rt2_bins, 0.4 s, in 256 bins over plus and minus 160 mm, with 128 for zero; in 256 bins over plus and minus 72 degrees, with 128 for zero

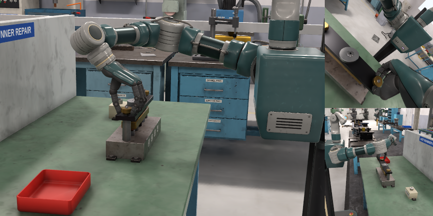R 460 7 141, -1 1 -100, -98 -20 1, 28, tips 15 25 124, 22 68 125, 4 68 125, -12 64 122, -28 66 109. Base. Camera 170 1202 450, 15 -96 -24, -99 -16 2

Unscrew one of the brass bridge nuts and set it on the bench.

0 127 128 128 127 128 48 152 128 122 128 127 131 128 128 131 128 128 135 128 128 135 128 128 128 128
